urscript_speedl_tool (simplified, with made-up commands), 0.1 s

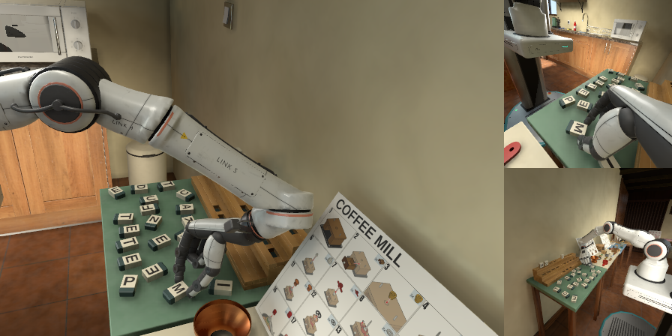R -95 594 604, -36 89 -28, -65 -3 76, 12, tips 22 41 176, 22 88 178, 9 61 101, -14 57 89, -30 56 80. Base. Camera 620, 4 46 89, 100 -8 0

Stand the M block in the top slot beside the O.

speedl(in_tool([-0.055, 0.056, -0.119, 0.00, -0.55, 0.09]), a=5)
rq_move(255)
set_thumb([0.000, 0.000, 0.000])
set_index([-0.001, -0.009, -0.001])
set_middle([0.000, 0.000, 0.000])
set_ring([0.000, 0.010, -0.008])
set_little([-0.009, 0.008, -0.017])
set_base([0.000, 0.000, 0.00])
